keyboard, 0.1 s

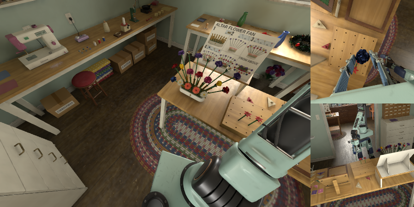R 690 533 280, 13 99 0, -6 1 -100, 51. Base. Camera 787, 0 82 57, 100 0 0

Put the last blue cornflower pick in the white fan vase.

> a20 r1 s9 i1 q1 x10
